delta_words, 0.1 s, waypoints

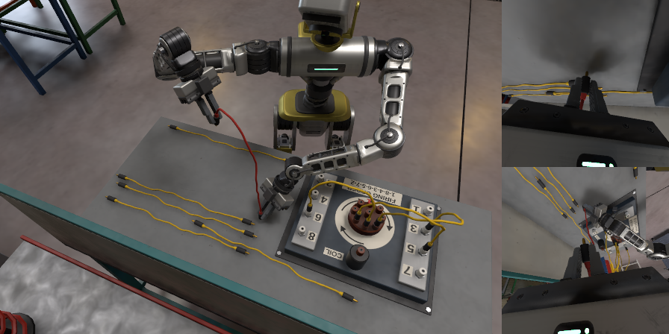R -133 621 632, 35 87 -35, 70 0 72, 15. L -13 996 533, -51 79 -33, 53 -1 -85, 15. Base. Camera 1033, -4 80 59, 100 5 0

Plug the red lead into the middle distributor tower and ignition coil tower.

R left 6 down 16 near 19 ccw 1 close 15 L up 5 tipaway 0 close 15 B500500500
